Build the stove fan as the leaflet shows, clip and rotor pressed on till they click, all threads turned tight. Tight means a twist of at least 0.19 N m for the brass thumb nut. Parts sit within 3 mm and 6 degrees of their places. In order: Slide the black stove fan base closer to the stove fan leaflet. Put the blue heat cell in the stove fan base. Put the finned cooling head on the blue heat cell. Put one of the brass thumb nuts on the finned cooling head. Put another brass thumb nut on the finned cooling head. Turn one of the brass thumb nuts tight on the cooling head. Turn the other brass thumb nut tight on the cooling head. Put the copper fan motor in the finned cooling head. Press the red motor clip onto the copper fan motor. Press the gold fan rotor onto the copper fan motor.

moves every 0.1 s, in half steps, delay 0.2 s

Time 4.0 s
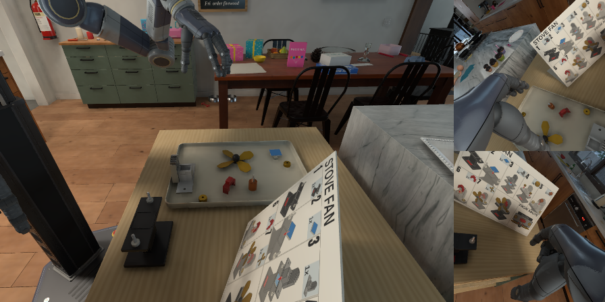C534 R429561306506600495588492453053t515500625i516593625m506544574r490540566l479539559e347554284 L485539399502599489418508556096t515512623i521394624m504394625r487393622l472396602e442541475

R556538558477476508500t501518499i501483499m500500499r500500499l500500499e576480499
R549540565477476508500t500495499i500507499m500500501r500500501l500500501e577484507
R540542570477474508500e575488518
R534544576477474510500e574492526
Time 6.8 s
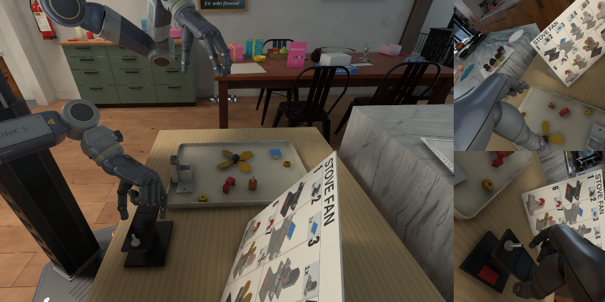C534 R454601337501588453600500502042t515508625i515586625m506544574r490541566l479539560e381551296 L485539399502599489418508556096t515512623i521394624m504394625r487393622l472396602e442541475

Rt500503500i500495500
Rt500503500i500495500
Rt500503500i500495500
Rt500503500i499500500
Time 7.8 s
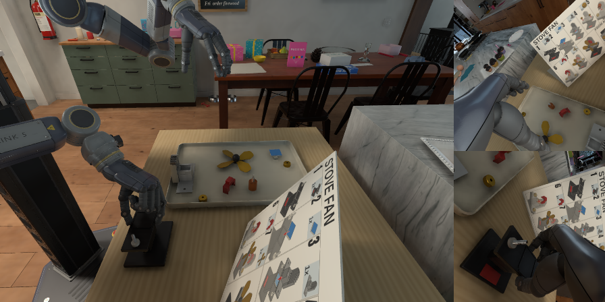C534 R454603336501588453600500502030t515516624i515577625m506544572r490541564l479539558e381552296 L485539399502599489418508556096t515512623i521394624m504394625r487393622l472396602e442541475

R496484498500500500500t504543485m500500497r500500497
R498474499i506458484m500500497r500500497l500500498
R498468499m500500497r500500497l500500498
R497478501
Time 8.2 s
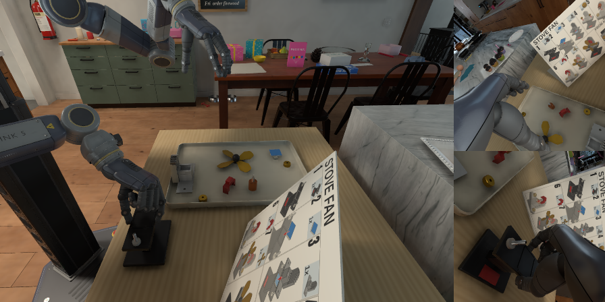C534 R454601336501588453600500502028t515517624i518577626m506544569r490540561l479539555e381551295 L485539399502599489418508556096t515512623i521394624m504394625r487393622l472396602e442541475

R497488501m500500497r500501497l500501498
hold
hold
R504494500500506500500m500501498r499501499l500501499e513494505
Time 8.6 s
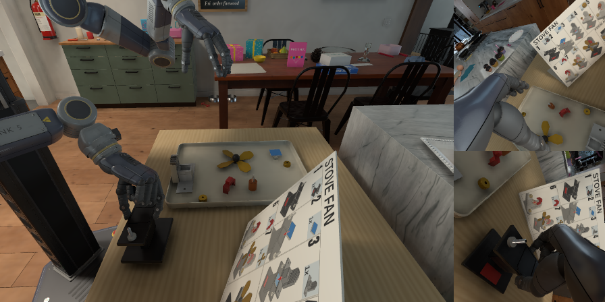C534 R454598336501588453600500502029t516517625i514577625m506544565r491541558l479540552e382550295 L485539399502599489418508556096t515512623i521394624m504394625r487393622l472396602e442541475

R512492498500514500500e523494513
R518492499500522500500e529498525
R522492500500526500500t501542485r500502499l500501499e533500531
R524490499501528498500e536496534
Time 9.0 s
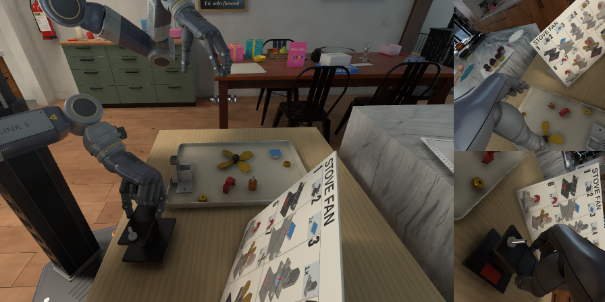C534 R457597336496588453600501492029t516517625i514577625m506545563r490542556l478541551e386550298 L485539399502599489418508556096t515512623i521394624m504394625r487393622l472396602e442541475

R525490497501530498500e538492535
R525490497498532499500
R525490497498532499500
R525490497501530498500
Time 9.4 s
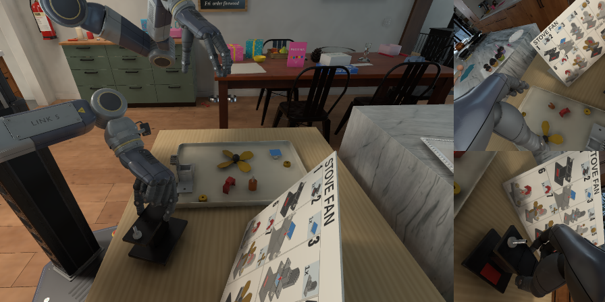C534 R462596336487588455596501472029t516517624i514577625m506545563r490543556l478542551e391549304 L485539399502599489418508556096t515512623i521394624m504394625r487393622l472396602e442541475

R523490496501530498500
R524488495500532500500
R525490497500530500500
R522496498498526499500
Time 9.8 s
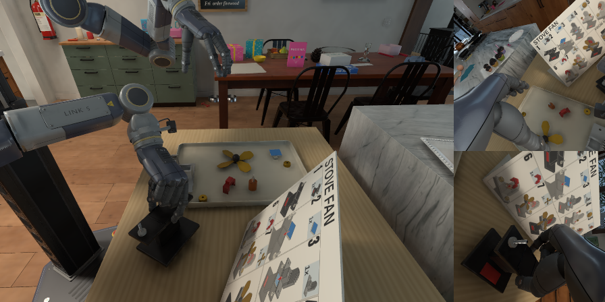C534 R467595335476588460587500450029t516517624i514577625m506545563r490543556l478542550e399547312 L485539399502599489418508556096t515512623i521394624m504394625r487393622l472396602e442541475

R516504498498524499500
R510514496501516498500
R505524498501508498500t500542485i507457484
R501522498
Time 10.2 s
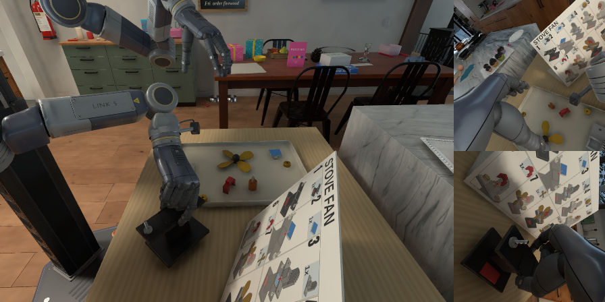C534 R472597335468588465574500433029t516517624i514577625m506545563r490543556l478542550e405543323 L485539400502599489418508556096t515512623i521394624m504394625r487393622l472396602e442541475

R498514499
R496508500
R496506500t507541485
R498502499
